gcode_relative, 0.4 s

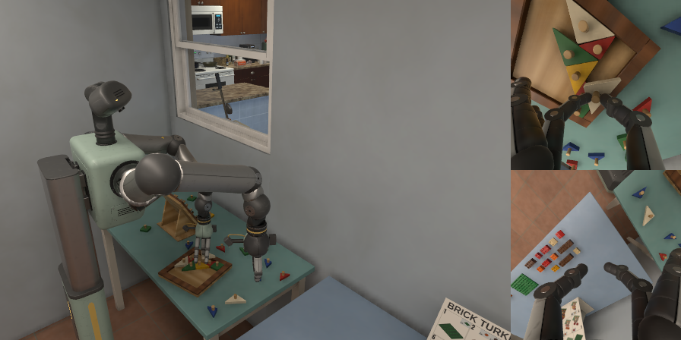R 299 -542 344, 0 -1 -100, 50 87 -1, 24, tips 0 -21 145, 23 103 129, 0 20 147, -23 103 129. L 398 -24 74, -4 -5 -100, 65 75 -6, 10, tips 0 15 145, 23 -94 136, 0 -13 146, -23 -94 137. Base. Camera -247 -1267 1091, 54 73 -41, 80 -59 1

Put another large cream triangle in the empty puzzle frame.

T1 G91 G1 X0.0 Y0.0 Z0.0 A0.0 B0.0 C0.0 S24.2
T2 G91 G1 X0.7 Y0.2 Z-15.1 A0.2 B-0.2 C-0.3 S0.0
